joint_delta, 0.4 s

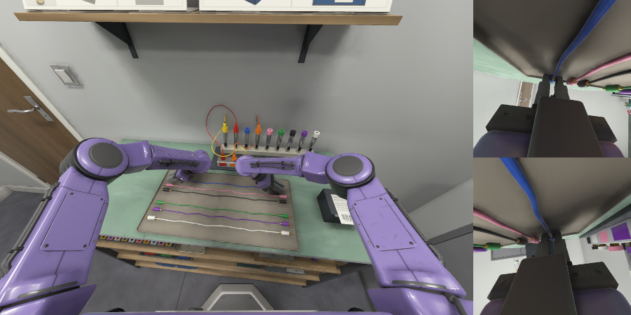R joints 93 10 56 73 -45 -135 28, 520 -197 22, -9 -76 -64, 99 -12 0, 13. L joints 106 13 34 77 -63 -100 -7, 580 303 22, 9 76 -64, -99 13 0, 13. Torso joints 733. Base. Head 0 46. Camera 130 0 620, 70 0 -72, 0 -100 0

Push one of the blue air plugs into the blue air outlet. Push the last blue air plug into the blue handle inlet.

R509504509509516481514487 L516501503511514490503487 T502 B500500500
